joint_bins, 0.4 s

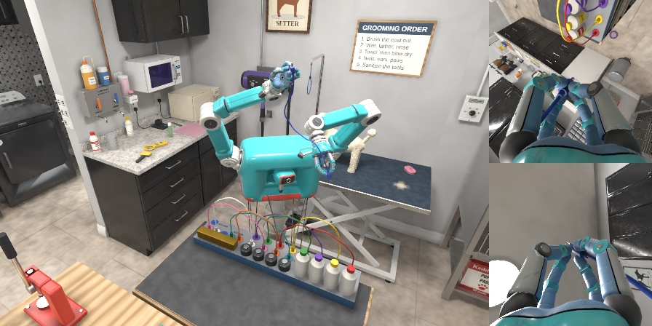R joints 150 53 -82 87 33 -64 -20, 417 -82 1731, 83 10 54, 0 98 -18, 10, tips 0 -6 120, 15 0 122, 0 17 122, -8 0 123. L joints 148 52 -97 109 -81 82 -77, 428 104 1323, 72 13 -69, -64 -29 -72, 5, tips 0 5 122, 15 0 122, 0 -14 122, -5 0 122. Torso joints 469. Base. Camera 1381 -332 1923, -87 9 -48, 11 99 -1

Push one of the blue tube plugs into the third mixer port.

112 149 146 166 153 108 184 11 128 128 128 128 128 128 128 128 128 128 128 128 145 138 123 122 105 152 73 0 128 128 128 128 128 128 128 128 128 128 128 128 128 128 128 128
